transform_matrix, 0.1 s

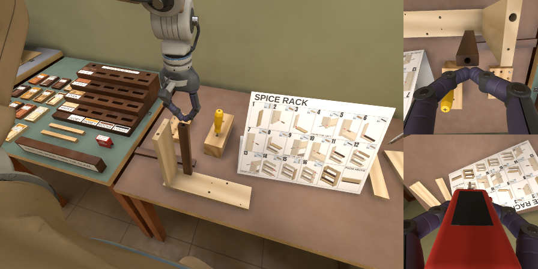R 450 -147 467, 25 0 -97, 10 99 3, 34, tips 0 -26 145, 0 25 146. L 390 284 285, 0 0 -100, -26 97 0, 0, tips 0 5 144, 0 -6 145. Base. Camera 87 42 642, 57 35 -74, 52 -86 0
right matrix: -0.964 0.101 0.247 0.450 0.105 0.994 0.005 -0.147 -0.245 0.031 -0.969 0.467; gripper: 0.034; thumb: 0.000 -0.026 0.145; index: 0.000 0.025 0.146
left matrix: -0.966 -0.260 -0.003 0.390 -0.260 0.966 0.001 0.284 0.003 0.001 -1.000 0.285; gripper: 0.000; thumb: 0.000 0.005 0.144; index: 0.000 -0.006 0.145
base: 0.000 0.000 0.000

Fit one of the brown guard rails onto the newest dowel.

right matrix: -0.963 0.101 0.249 0.448 0.105 0.994 0.005 -0.147 -0.247 0.031 -0.969 0.469; gripper: 0.019; thumb: 0.000 0.013 0.124; index: 0.000 -0.027 0.111
left matrix: -0.942 -0.335 -0.004 0.425 -0.335 0.942 0.000 0.312 0.004 0.001 -1.000 0.288; gripper: 0.018; thumb: 0.000 0.018 0.146; index: 0.000 -0.017 0.146
